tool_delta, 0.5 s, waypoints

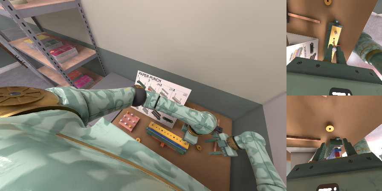R 417 678 118, -50 87 2, -4 0 -100, 55. L 237 568 150, 0 100 0, -52 0 -86, 13. Base. Camera 789, 0 78 62, 100 0 0

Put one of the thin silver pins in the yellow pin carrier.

R500500500 L500498521498498500494 B500500500
